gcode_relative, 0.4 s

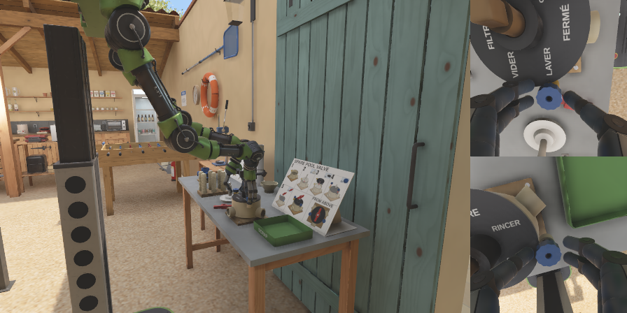R 577 -87 928, -3 -10 -99, -15 -98 10, 37, tips 0 -28 145, 12 27 147, -12 26 147. L 577 75 926, 9 -3 -100, -98 20 -10, 37, tips 0 28 145, 12 -26 146, -12 -26 146. Base. Camera 50 -1155 1329, 39 91 -17, 92 -39 -1

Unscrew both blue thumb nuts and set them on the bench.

T1 G91 G1 X1.6 Y-0.6 Z0.3 A-0.2 B-0.2 C-33.5 S37.4
T2 G91 G1 X-0.1 Y0.6 Z0.7 A-0.2 B0.2 C-33.2 S36.5
